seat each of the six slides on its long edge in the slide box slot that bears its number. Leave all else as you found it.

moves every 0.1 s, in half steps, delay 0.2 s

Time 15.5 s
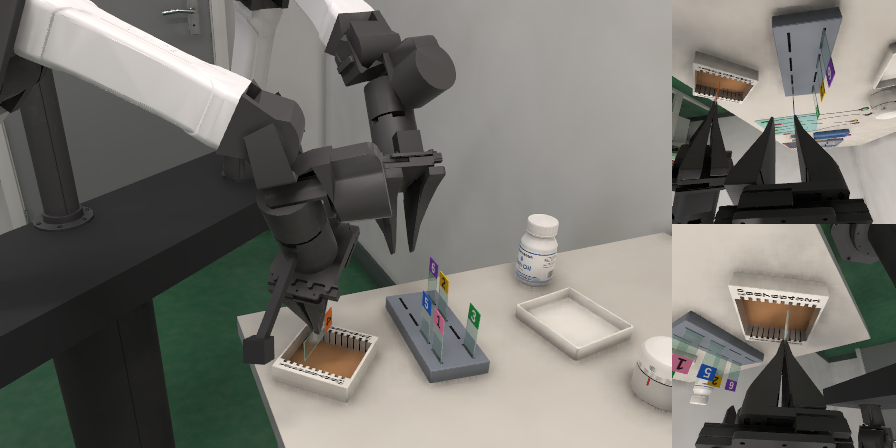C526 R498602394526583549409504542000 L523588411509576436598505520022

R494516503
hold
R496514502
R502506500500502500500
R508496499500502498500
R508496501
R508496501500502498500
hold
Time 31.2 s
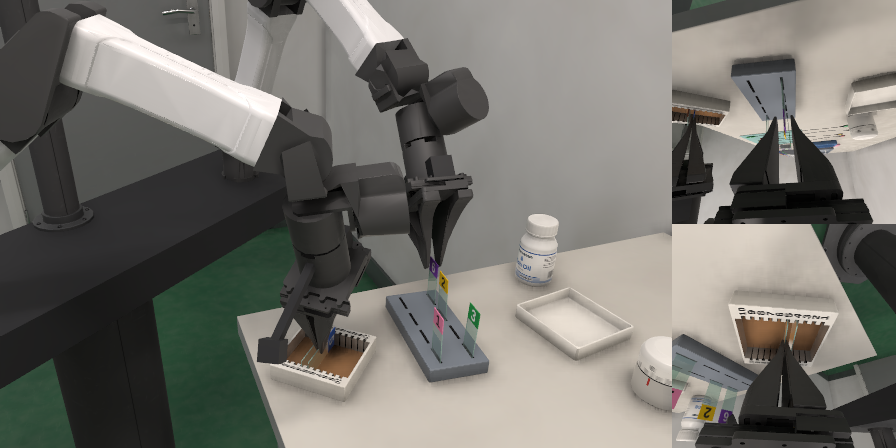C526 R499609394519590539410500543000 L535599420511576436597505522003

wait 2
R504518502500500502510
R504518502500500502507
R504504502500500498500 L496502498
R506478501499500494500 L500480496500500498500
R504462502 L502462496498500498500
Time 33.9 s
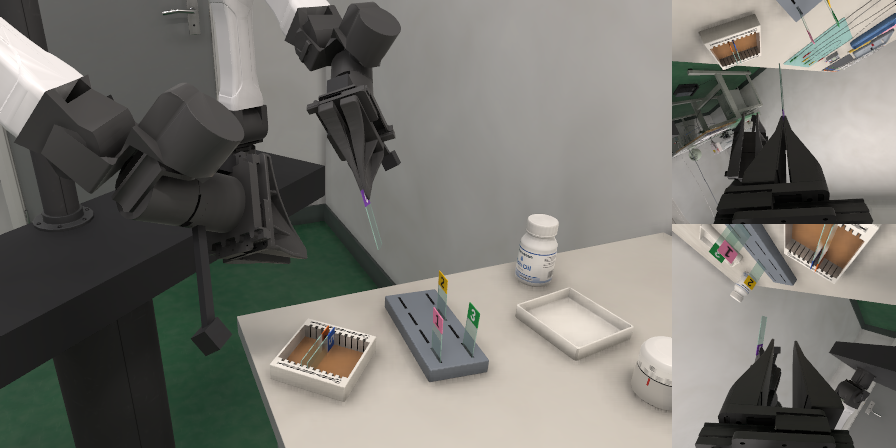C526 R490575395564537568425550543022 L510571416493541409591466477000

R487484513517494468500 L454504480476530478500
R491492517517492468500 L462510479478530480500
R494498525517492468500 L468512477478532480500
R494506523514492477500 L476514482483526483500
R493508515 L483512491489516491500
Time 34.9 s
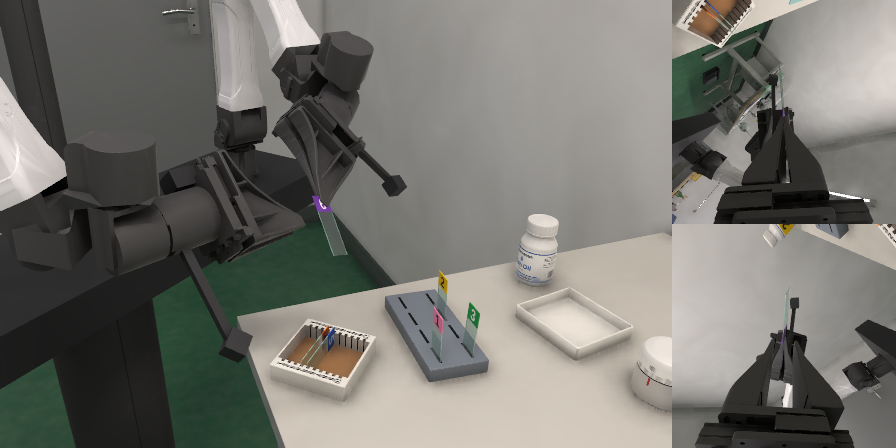C526 R488569400566500575444566549022 L498571410471522407570439464000

R524512500498470504500
R534510503498466504500
R537512513498468502500
R536516527500472502500
R532516525500482502494
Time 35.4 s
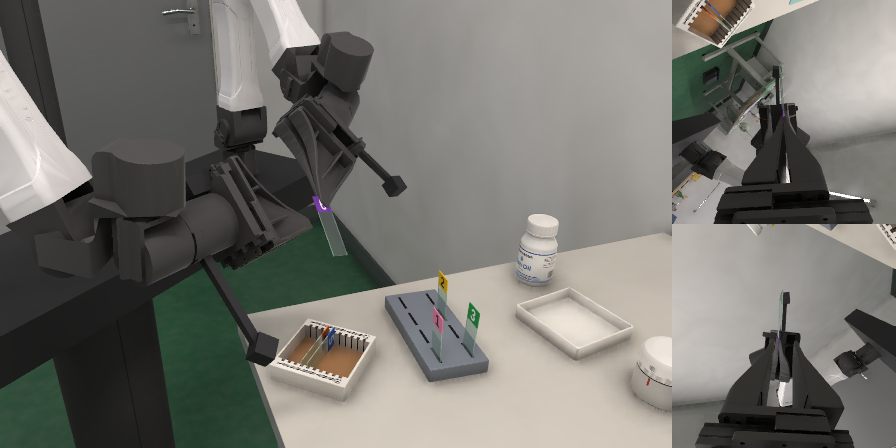C526 R490570401554502584435565540022 L498571410471522407570439464000

R526512522500492502500
R515506515
hold
hold
hold
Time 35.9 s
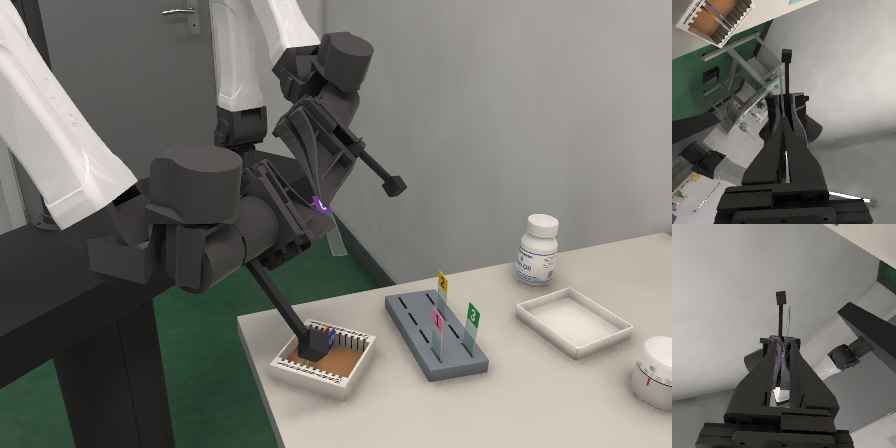C526 R496571405544502590432566532016 L498571410471522407570439464000

R504508504500500502484
hold
hold
hold
hold
hold
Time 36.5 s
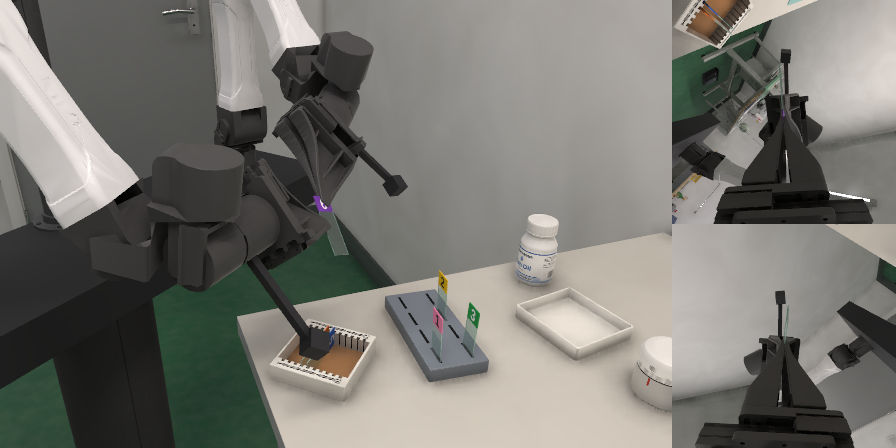C526 R496571405543502590431565532000 L498571409471521407570438464000

L492510501500504500522
hold
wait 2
R508500497496502504500 L503502506504496504500
R511488491489508511500 L519490514511482511500
R509480485482512520500 L532486523518472519500
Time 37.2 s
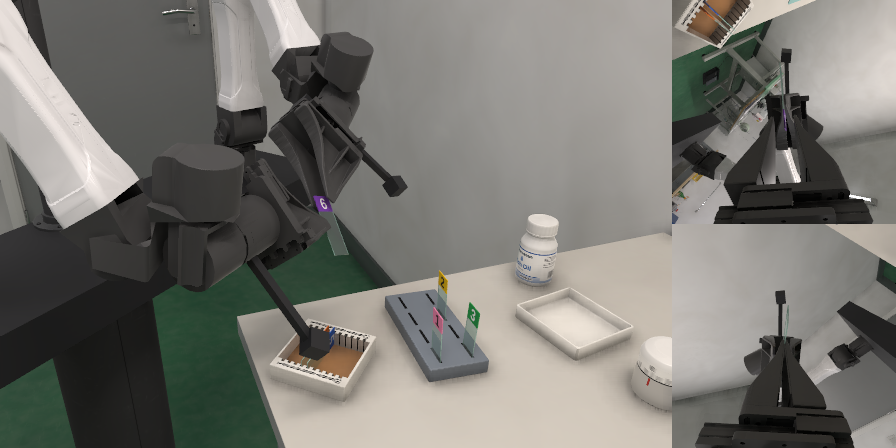C526 R496571405543502590431565532000 L498571409471521407570438464022

R507476483476514522500 L542480526522466520500
R507484483476514524500 L552486524522466520500
R507502483476514528500 L556502521524466522500
R507518483477512532500 L558514521526468526500
R507526483475512534500 L564520519526466526500
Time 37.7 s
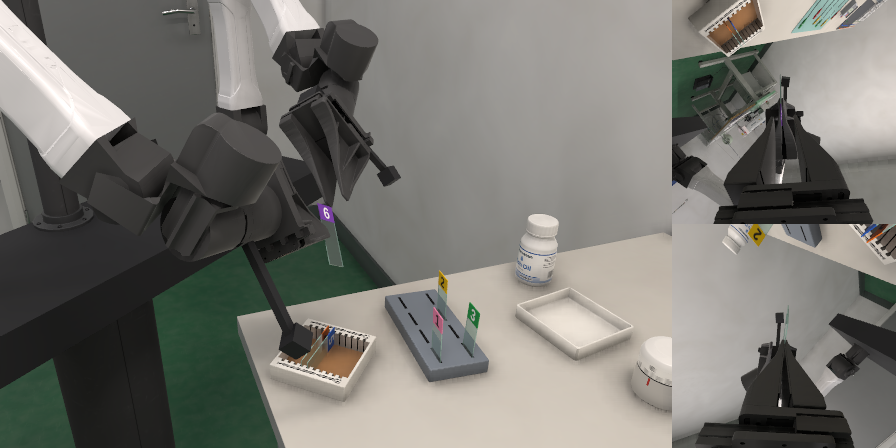C526 R497572402549520585424557530000 L504572414484531406583453470022

R511530485477512532500 L569524514526466526500
R513536485477514534500 L571530514528466526500
R511544485477514536500 L571532512528466528500
R509544485477514538500 L569532512526468526500
R507542487477514538500 L567532508526468526500
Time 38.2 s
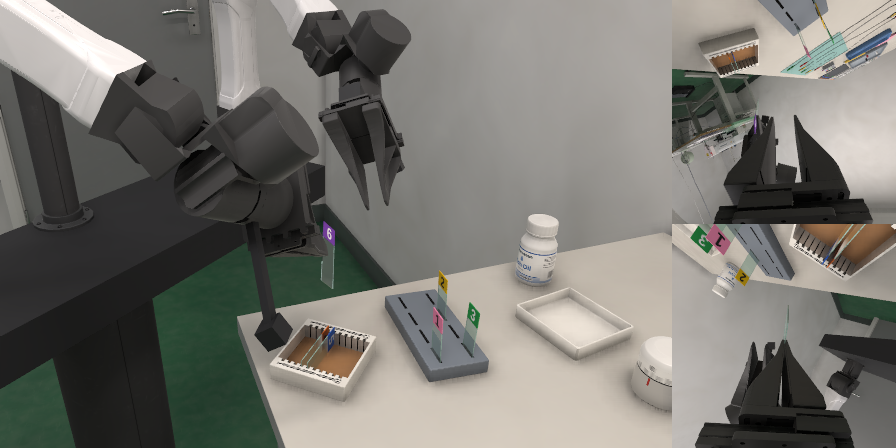C526 R498576399549543576415543530000 L515575417497545411594471482022

R507540487477514536500 L563534507526468526500
R507540487475514534500 L561534505526466526500
R507542487475514534500 L552536503526466526500
R505544490477514536500 L542538500526470524500
R505546492477514536500 L530538493524474522500
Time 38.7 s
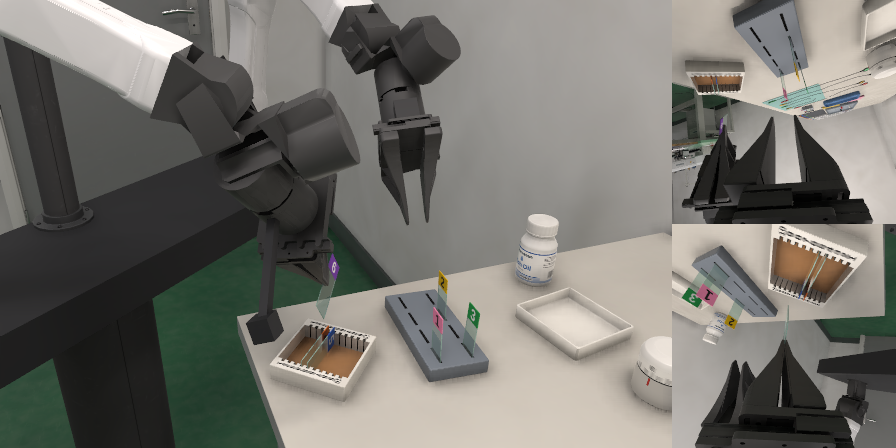C526 R500586395541569560409524534000 L530582419507563423600493503022

R503546494479514534500 L520532494520480518500
R504548496479512532500 L512522497513486511500
R502540496484508525500
hold
hold
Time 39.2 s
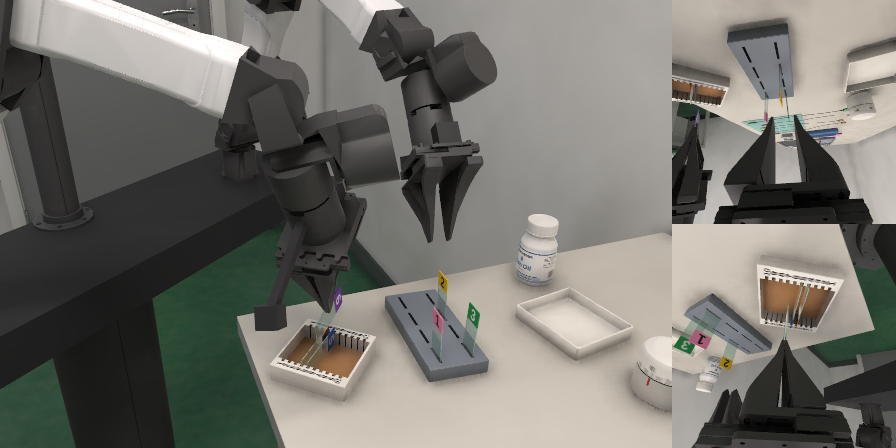C526 R501594393527586544409508541000 L536588418510575435598505520022

R500508502498502504500
R500508502
hold
R498518502498502504500
R494534505497502506500
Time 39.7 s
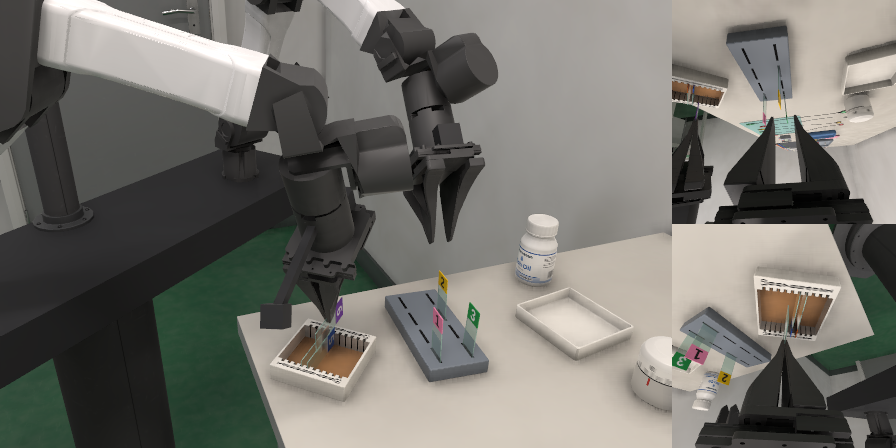C526 R501597393523589540409505542000 L536588418510575435598505521022

R495544506497502506500
R495546506497502506500
R495542506497502506500
R494536505
R494530503
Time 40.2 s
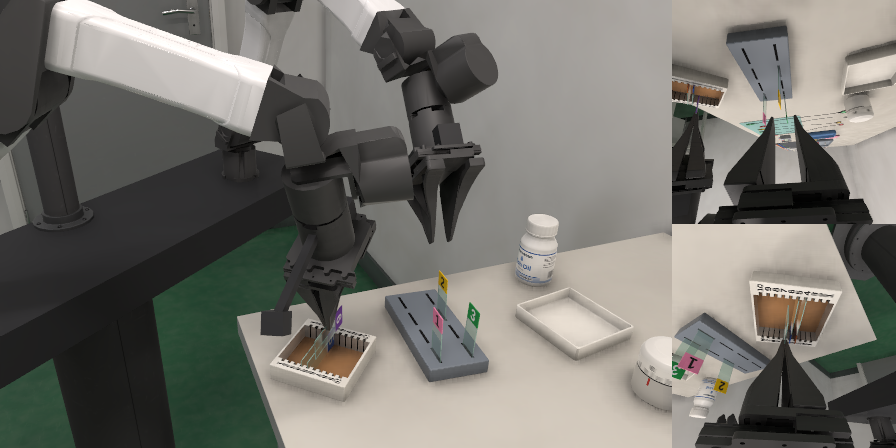C526 R501600393522589539410504543000 L536588418510575435598505521022

hold
hold
hold
R494524503499500506500 L502512476502498502500
R494530501 L506518457502496500500
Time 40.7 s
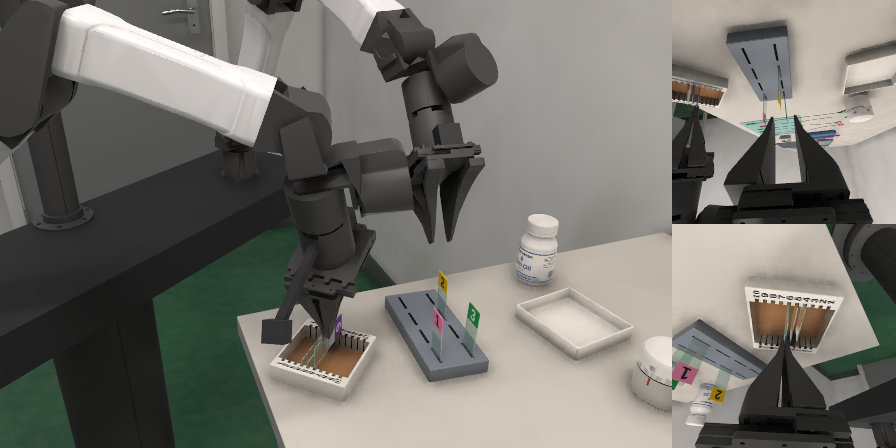C526 R501603394522590538410504543000 L536588418510575435598505521022

R498534500501500506500 L506528453
R502534502 L505538463502496500500
R504532504 L502550478504498502500
R504528502500500502500 L499556488504498502495
R504520502 L497548492
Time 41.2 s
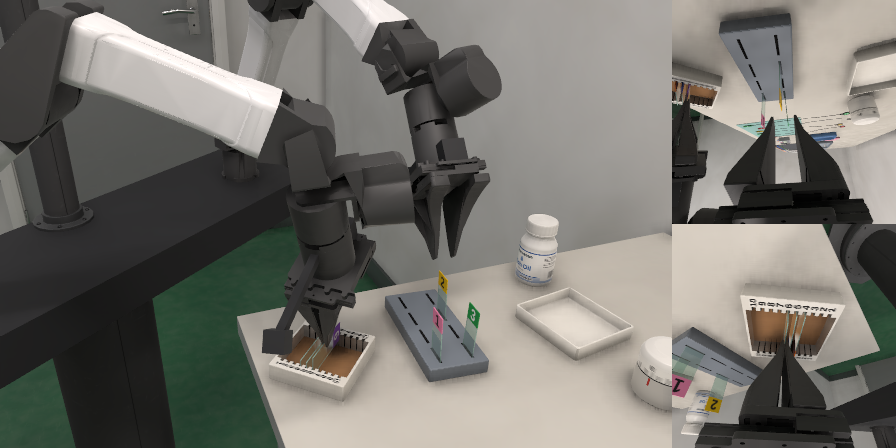C526 R501607394520590538410501543000 L537592412511576436597505523022

R502518502 L496536496
R502518502 L494526499502500502500
hold
hold
L494518501502500504483
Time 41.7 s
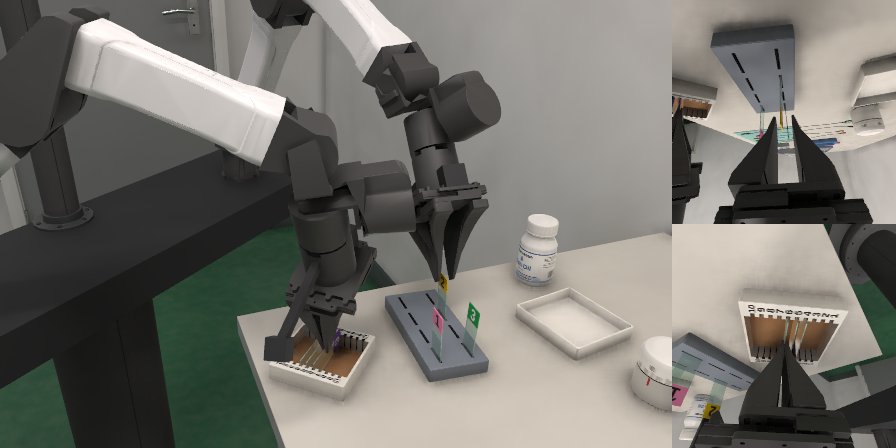C526 R501608394519590538410501543000 L537598411512576436597505524017

hold
hold
hold
hold
hold
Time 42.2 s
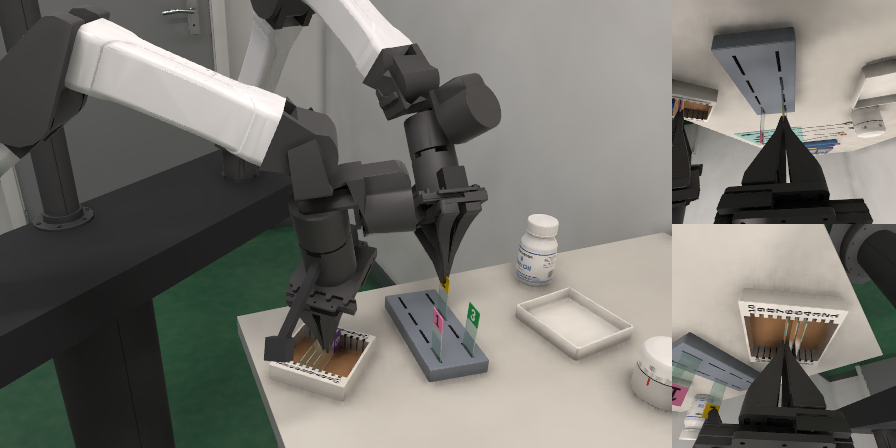C526 R501608394519590538410501543000 L537599411511577437597505524000

R502518502500500502510
R502518502500500502507
R504504502500500500500 L496502498500500502500
R506478501499500494500 L499478494500500498500
R504460502 L501460492498500498500
R500450500 L501450494
R498444498503500490500 L501440494
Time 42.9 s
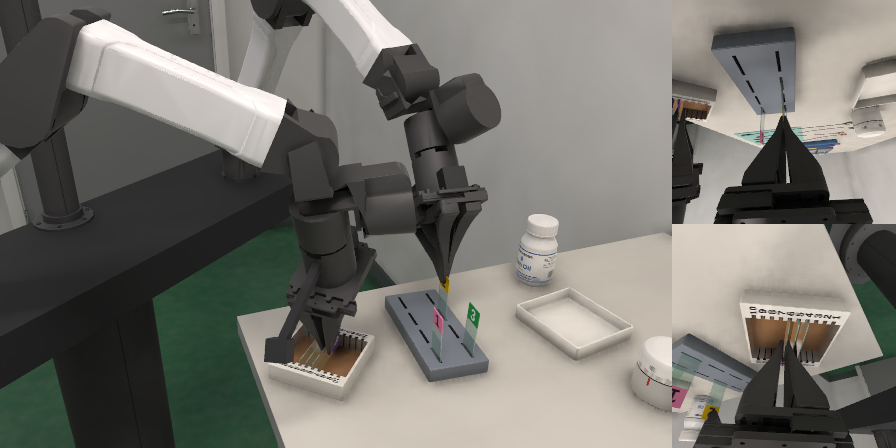C526 R501609394519590538410501543004 L537599411512577437597505524000

R506438497510498477500 L499432492496500496500
R506438499515494467518 L500428496491504493500
R500444498517494464500 L496430502487510489500
R492448497517494462500 L484434505483520483500
R486450497517494464500 L469440509478526480500
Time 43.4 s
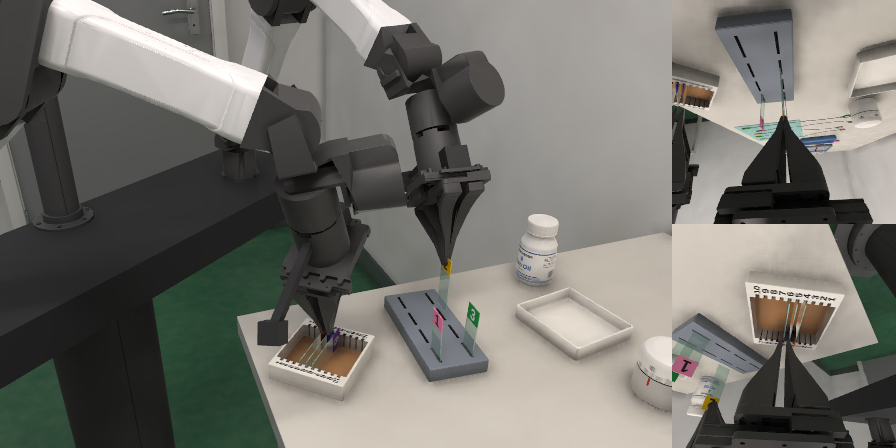C526 R501600394527587542410508542015 L537591411512576437597505524000

R482446500517494462500 L459450510476530478500
R480442502517494462500 L448454506476532478500
R478440502517494462500 L444456505476532478500
R476442502517494462500 L442458505476532476500
R476444504517494462500 L438460501474532476500
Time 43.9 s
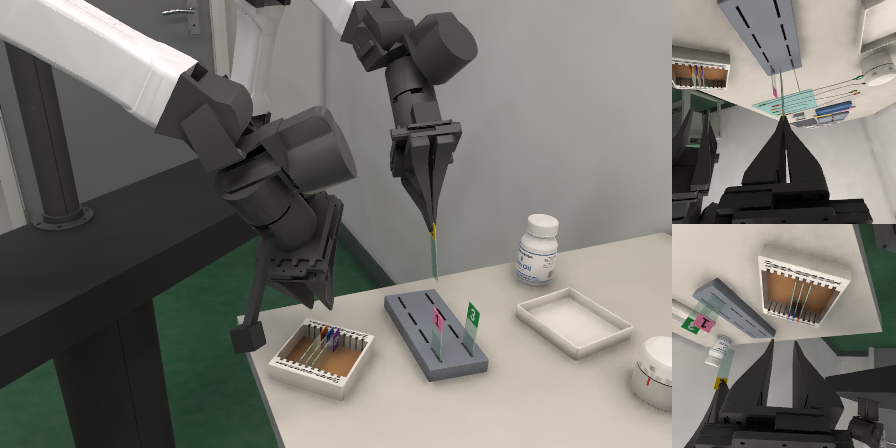C526 R498590393545572553412525541022 L531580412509565424600494506000

R474446504517494462500 L434466500474532474500
R474448506517494462500 L432470500474532476500
R475448508517494464500 L432476502474532476500
R475450508517494464500 L434478500474530476500
R475454508517494464500 L434482500474530476500
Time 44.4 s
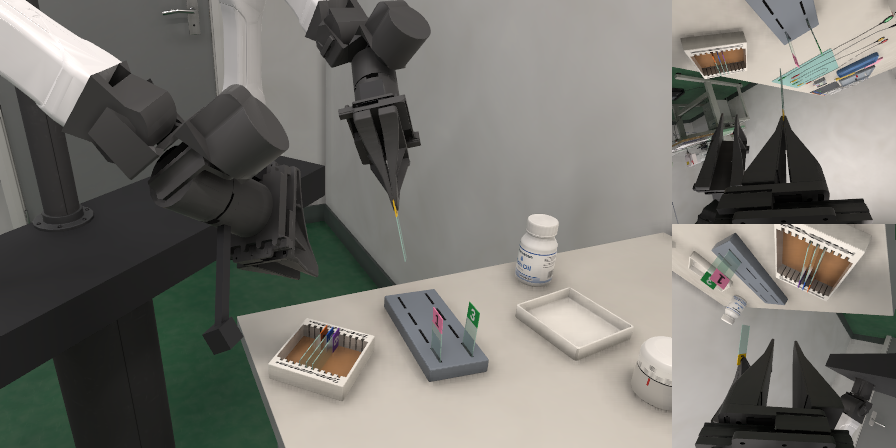C526 R494580394559551563419542542022 L519573413500550414596477487000

R475458508517494462500 L436484498474532476500
R477462510517494462500 L439486495474532476500
R481470512517494466500 L445494493476532476500
R487484513517494468500 L451506490478530478500
R491490517518492470500 L461510489478530480500
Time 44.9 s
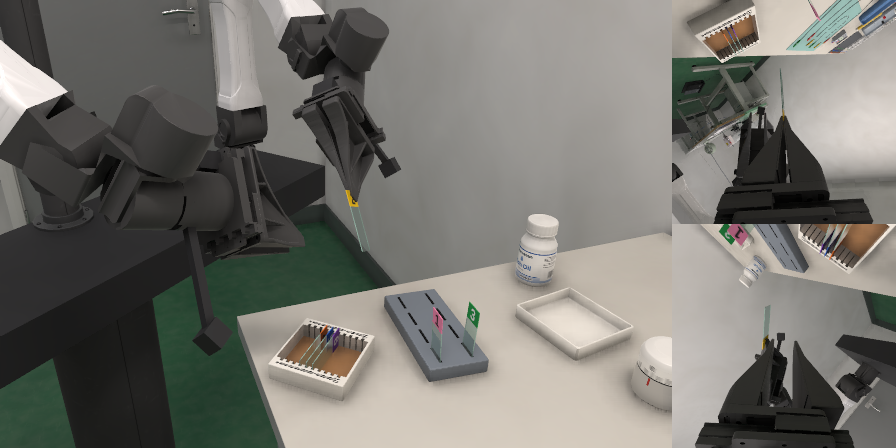C526 R489572396566527570430556545022 L506571412487535407586458472000

R494498525516490471500 L475506488476528480500
R494504523514492477500 L485508489480524482500
R493508515509494487500
L494510499496508496500
hold
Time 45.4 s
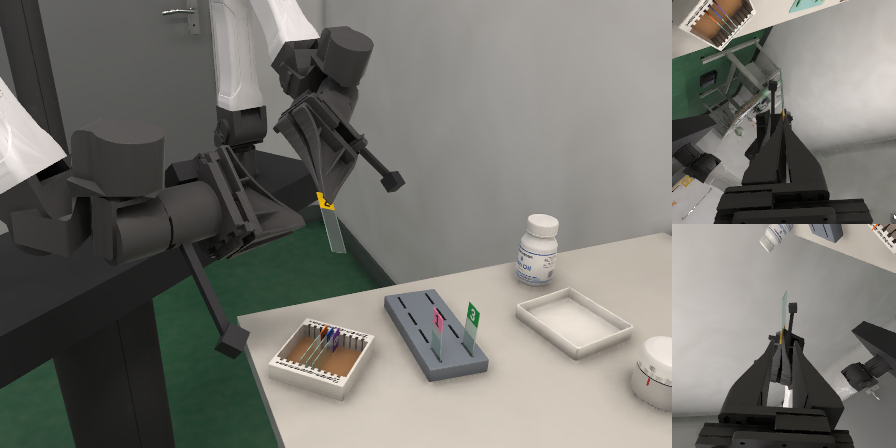C526 R488568399566504575441565548022 L500571410475524406573442465000

hold
R512514505493488511500
R529516506487478515500
R542512520485472515500
R545508530487474509494
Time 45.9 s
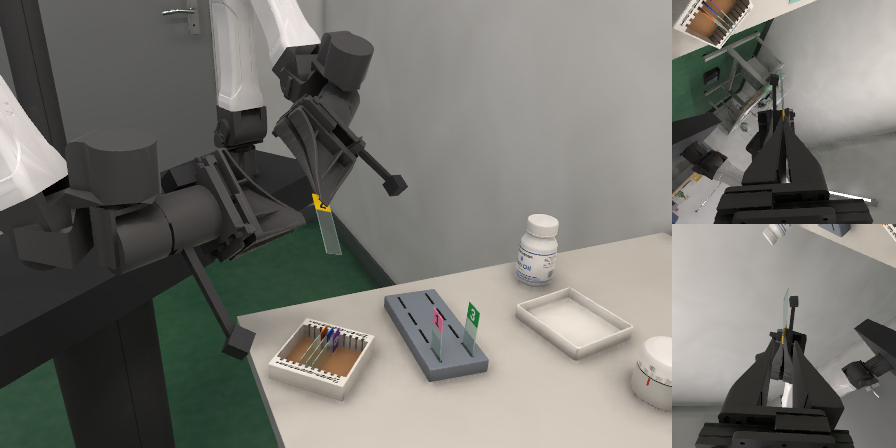C526 R488569400564501577442567547022 L499571410471522407570438464000

R538506525492486505500
R528504520
R515504511
R508506505500500502500
hold
